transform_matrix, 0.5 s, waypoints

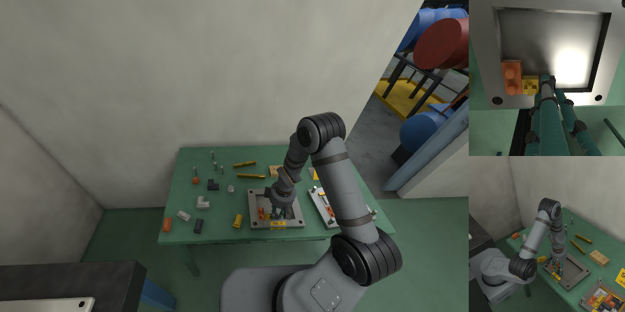R 427 -44 874, 0 0 -100, 69 -72 0, 29. Base. Camera 21 165 1694, 70 -3 -72, -4 -100 0
matrix: 0.722 0.692 -0.004 0.427 0.692 -0.722 -0.001 -0.044 -0.004 -0.002 -1.000 0.874; gripper: 0.029
base: 0.000 0.000 0.000

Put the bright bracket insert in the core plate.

matrix: 0.720 0.694 -0.003 0.427 0.694 -0.720 -0.001 -0.044 -0.003 -0.001 -1.000 0.892
